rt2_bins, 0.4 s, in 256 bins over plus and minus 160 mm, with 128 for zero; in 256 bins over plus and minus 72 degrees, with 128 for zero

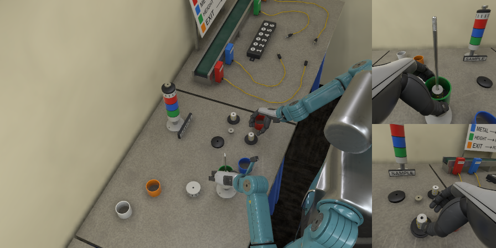R 440 -273 66, 33 44 -84, 80 -60 0, 37, tips 15 21 125, 21 72 125, 4 73 126. L 452 13 124, 22 -56 -80, -92 -38 1, 52, tips 15 -13 124, 21 -81 125, 4 -81 125. Base. Camera 85 775 1554, 34 -51 -79, -89 -44 -10

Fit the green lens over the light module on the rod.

0 135 138 107 128 128 128 188 128 133 128 128 124 127 128 123 128 128 128 125 128 128 128 118 127 138 129 128 121 128 128 124 129 128 128 128
